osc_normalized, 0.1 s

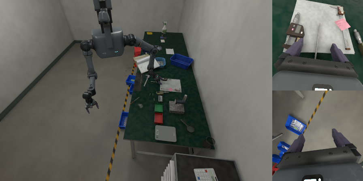R 512 -301 189, 9 4 -99, 37 -93 0, 94. L 122 661 31, 38 69 -62, 88 -48 0, 94. Base. Camera 1440 -44 1346, -68 16 -72, 25 97 -1

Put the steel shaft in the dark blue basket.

[0.000, 0.000, 0.000, 0.000, 0.000, 0.000, -1.00, -0.002, 0.001, -0.015, 0.000, 0.000, 0.000, -0.17, 0.000, 0.000, 0.000]
